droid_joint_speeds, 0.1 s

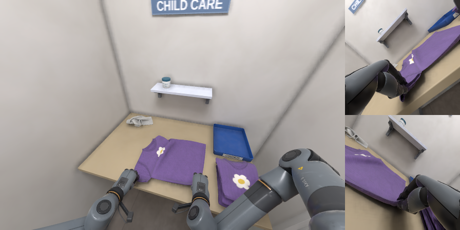R joints 57 51 -121 127 -14 -104 140, 405 -143 35, 41 -13 -90, 85 -30 43, 0, tips 15 40 124, 24 50 125, 6 51 126, -13 48 121. L joints 17 74 -76 123 -47 -46 107, 439 161 39, 43 -6 -90, -85 30 -43, 0, tips 16 -40 124, 24 -53 126, 6 -48 125, -13 -48 121. Torso joints 684. Base. Head -4 36. Camera 137 -6 655, 81 -6 -59, -7 -100 0

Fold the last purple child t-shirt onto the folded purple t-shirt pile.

[-0.07, 0.01, 0.06, -0.03, -0.04, 0.02, -0.04, 1.00, 0.000, 0.000, 0.000, 0.000, 0.000, 0.000, 0.000, 0.000, 0.000, 0.000, 0.000, 0.000, 0.00, -0.01, 0.00, -0.03, -0.02, 0.01, 0.01, 1.00, 0.000, 0.000, 0.000, 0.000, 0.000, 0.000, 0.000, 0.000, 0.000, 0.000, 0.000, 0.000, 0.007, 0.000, 0.000, 0.00, 0.00, 0.00]
